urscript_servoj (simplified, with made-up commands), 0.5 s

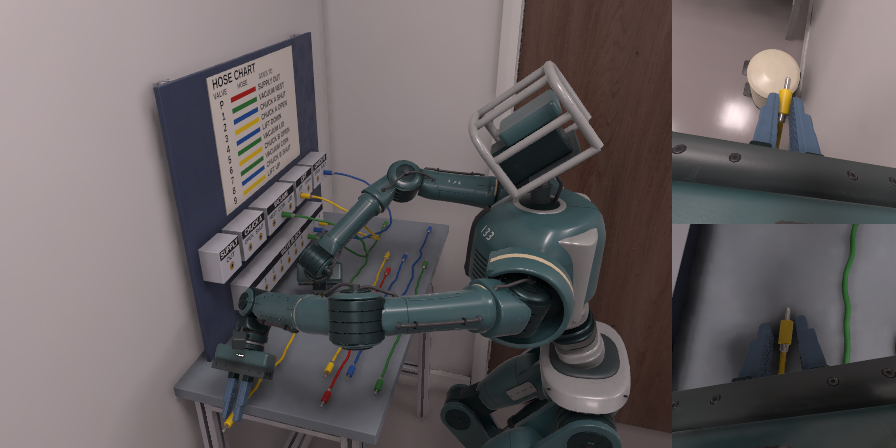R joints 103 -12 -125 61 -87 97 -41, 534 -49 845, 20 -65 -73, -96 -29 0, 26. L joints 107 41 -127 80 -108 93 -53, 536 435 855, 0 69 -72, 100 -1 -1, 13. Torso joints 281. Base. Camera 69 1068 1618, 32 -84 -44, -94 -33 -5
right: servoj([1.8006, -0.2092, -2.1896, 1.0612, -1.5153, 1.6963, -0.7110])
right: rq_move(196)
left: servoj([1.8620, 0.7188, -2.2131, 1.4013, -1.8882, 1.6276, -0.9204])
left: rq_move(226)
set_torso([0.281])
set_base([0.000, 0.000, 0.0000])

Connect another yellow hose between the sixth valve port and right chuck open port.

right: servoj([1.7819, -0.2103, -2.1984, 1.0608, -1.5257, 1.6795, -0.6949])
right: rq_move(255)
left: servoj([1.8611, 0.7175, -2.2130, 1.3990, -1.8878, 1.6273, -0.9213])
left: rq_move(254)
